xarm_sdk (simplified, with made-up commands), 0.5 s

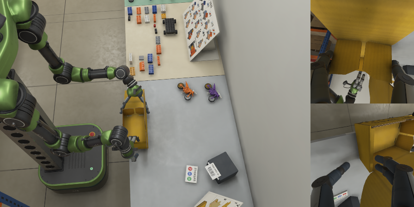R 520 -253 896, 29 40 -87, 2 91 42, 59, tips 0 -38 146, 12 37 147, -12 38 147. L 521 -13 851, -9 -80 -59, 100 -7 -5, 126, tips 0 77 145, 12 -75 146, -12 -78 145. Base. Camera 611 -850 2419, 2 49 -87, 100 -8 -3
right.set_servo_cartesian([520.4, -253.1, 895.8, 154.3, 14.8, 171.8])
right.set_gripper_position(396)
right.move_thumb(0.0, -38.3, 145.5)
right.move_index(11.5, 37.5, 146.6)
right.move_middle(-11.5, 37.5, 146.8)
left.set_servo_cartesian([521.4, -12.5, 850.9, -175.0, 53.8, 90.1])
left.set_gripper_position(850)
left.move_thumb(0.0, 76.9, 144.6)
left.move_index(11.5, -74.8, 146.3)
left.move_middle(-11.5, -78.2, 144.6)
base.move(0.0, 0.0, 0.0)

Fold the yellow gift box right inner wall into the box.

right.set_servo_cartesian([519.7, -256.0, 874.1, 154.0, 14.6, 171.7])
right.set_gripper_position(401)
right.move_thumb(0.0, -38.6, 145.5)
right.move_index(11.5, 38.0, 146.6)
right.move_middle(-11.5, 38.0, 146.8)
left.set_servo_cartesian([521.3, -12.9, 850.3, -175.0, 53.8, 90.2])
left.set_gripper_position(817)
left.move_thumb(0.0, 74.3, 145.7)
left.move_index(11.5, -72.7, 147.0)
left.move_middle(-11.5, -74.3, 146.3)
base.move(0.0, 0.1, 0.0)
